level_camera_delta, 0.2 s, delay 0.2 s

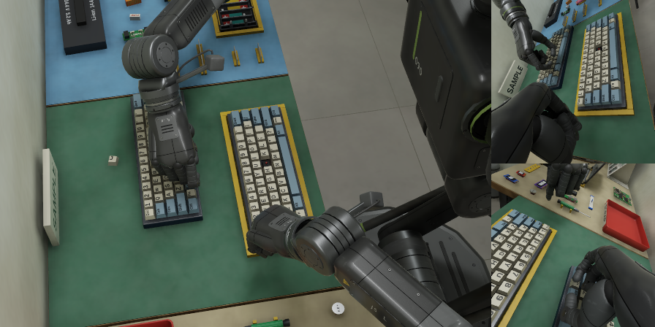R -96 1060 731, 21 98 2, 9 0 -100, 8, tips 17 30 106, 18 64 108, 7 43 74, -10 41 66, -22 39 59. L 50 1041 563, 0 100 0, 64 0 -77, 0, tips 21 -44 80, 17 -47 124, 6 -44 74, -10 -40 66, -23 -39 60. Base. Camera 1115, -1 82 58, 100 1 0

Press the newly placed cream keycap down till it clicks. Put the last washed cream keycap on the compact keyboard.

R380502543499513518501t500500500i500500500m500500500r500499500l500500500 L453500613500500500500t500500500i500500500m500500500r500500500l500500500 B500500500
